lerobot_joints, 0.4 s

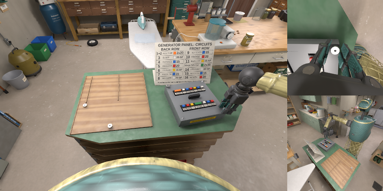R joints 119 83 51 122 -93 -79 134, 558 -472 970, 0 0 -100, -100 10 0, 33. Torso joints 720. Base. Head -1 48. Camera 129 -3 1567, 67 -1 -74, -2 -100 0
{"j1.pos": 118.8, "j2.pos": 82.7, "j3.pos": 50.9, "j4.pos": 121.8, "j5.pos": -92.7, "j6.pos": -79.0, "j7.pos": 133.6, "grip.pos": 29, "t1.pos": 720.4, "forward.pos": 0.0, "left.pos": 0.0, "turn_left.pos": 0.0, "pan.pos": -1.1, "tilt.pos": 48.0}

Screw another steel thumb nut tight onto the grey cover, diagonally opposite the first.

{"j1.pos": 120.2, "j2.pos": 82.6, "j3.pos": 49.3, "j4.pos": 121.8, "j5.pos": -92.3, "j6.pos": -78.6, "j7.pos": 87.0, "grip.pos": 29, "t1.pos": 720.4, "forward.pos": 0.0, "left.pos": 0.0, "turn_left.pos": 0.0, "pan.pos": -1.0, "tilt.pos": 48.0}
